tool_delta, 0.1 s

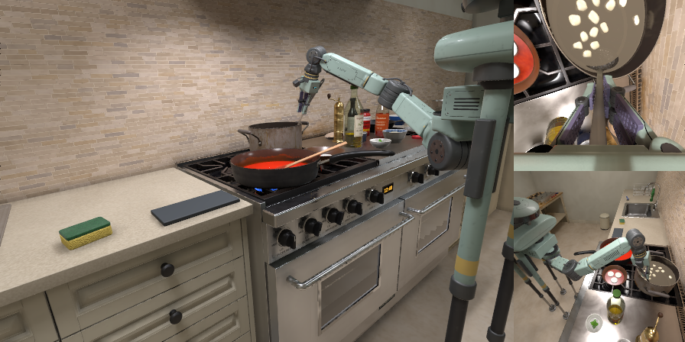R 213 100 1364, -19 93 32, -39 -37 84, 13. Base. Camera 1224, -2 27 96, 100 6 0

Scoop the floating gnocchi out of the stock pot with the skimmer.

R517483496501497508487
